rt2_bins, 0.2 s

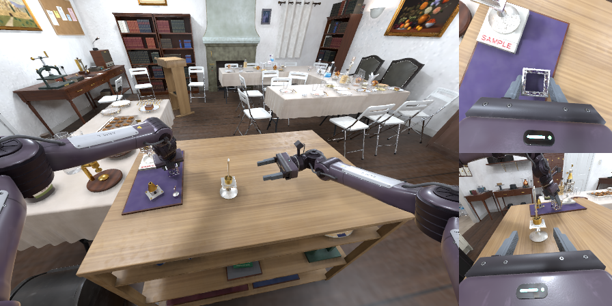R 601 -119 122, -15 97 -18, 99 15 -1, 74. L 679 296 62, 44 23 -87, 46 -89 0, 52. Base. Camera 145 3 555, 79 2 -61, 3 -100 0

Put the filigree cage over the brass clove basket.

0 128 128 128 128 128 128 83 128 128 150 128 128 128 151 128 128 128
